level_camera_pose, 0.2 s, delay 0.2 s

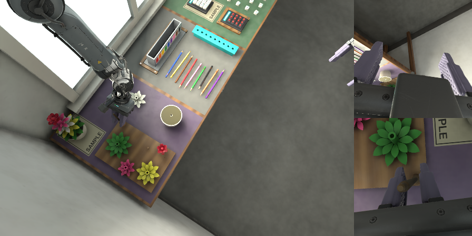R -232 881 229, -24 84 -48, -89 0 45, 24. L 563 669 351, -24 94 -24, 29 -17 -94, 94. Base. Camera 957, 1 96 27, 100 -1 0
R442720307476584452411500545024 L641667338476594476529483406094 B500500500

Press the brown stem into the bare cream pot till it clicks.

R442725307476584452411500545024
